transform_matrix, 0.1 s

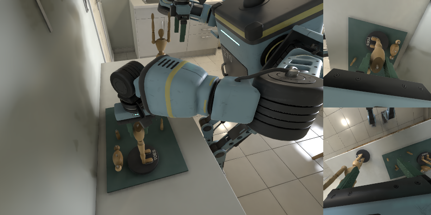R 349 -110 371, 0 0 -100, 0 100 0, 110. L 564 298 205, 0 0 -100, 99 13 0, 36. Base. Camera 530 634 629, -9 -72 -69, -99 13 0
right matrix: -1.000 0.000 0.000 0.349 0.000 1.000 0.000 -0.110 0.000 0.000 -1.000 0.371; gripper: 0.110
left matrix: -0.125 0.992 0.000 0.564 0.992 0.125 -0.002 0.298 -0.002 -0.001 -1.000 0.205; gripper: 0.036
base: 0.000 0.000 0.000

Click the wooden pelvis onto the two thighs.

right matrix: -1.000 0.000 0.000 0.349 0.000 1.000 0.000 -0.111 0.000 0.000 -1.000 0.371
left matrix: -0.125 0.992 0.001 0.564 0.992 0.125 -0.002 0.298 -0.002 0.000 -1.000 0.200; gripper: 0.026
